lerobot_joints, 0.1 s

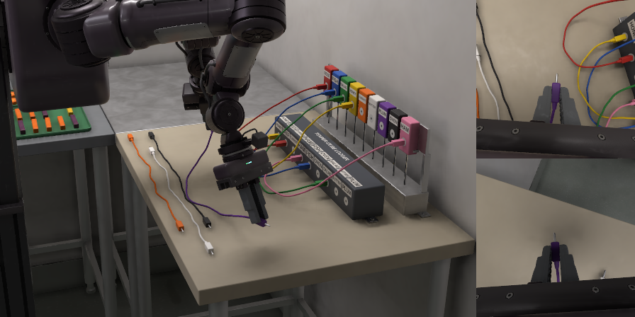R joints 104 31 -137 122 -75 -22 66, 379 -274 76, 19 -43 -88, -92 -40 0, 11. L joints 110 10 -129 114 -73 -6 78, 417 138 116, 24 35 -91, 92 -39 9, 11. Torso joints 803. Base. Camera -127 -1575 812, 31 86 -40, 94 -33 0
{"right_j1.pos": 104.4, "right_j2.pos": 31.3, "right_j3.pos": -137.2, "right_j4.pos": 122.0, "right_j5.pos": -75.2, "right_j6.pos": -22.1, "right_j7.pos": 65.6, "right_grip.pos": 10, "left_j1.pos": 110.0, "left_j2.pos": 9.9, "left_j3.pos": -128.7, "left_j4.pos": 114.5, "left_j5.pos": -73.4, "left_j6.pos": -6.1, "left_j7.pos": 77.7, "left_grip.pos": 10, "t1.pos": 802.9, "forward.pos": 0.0, "left.pos": 0.0, "turn_left.pos": 0.0}

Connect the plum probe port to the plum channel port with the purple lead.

{"right_j1.pos": 107.6, "right_j2.pos": 32.0, "right_j3.pos": -137.3, "right_j4.pos": 123.4, "right_j5.pos": -73.4, "right_j6.pos": -23.4, "right_j7.pos": 56.7, "right_grip.pos": 0, "left_j1.pos": 112.9, "left_j2.pos": 8.3, "left_j3.pos": -126.0, "left_j4.pos": 112.0, "left_j5.pos": -72.0, "left_j6.pos": -5.5, "left_j7.pos": 69.4, "left_grip.pos": 0, "t1.pos": 801.6, "forward.pos": 0.1, "left.pos": 0.0, "turn_left.pos": 0.0}
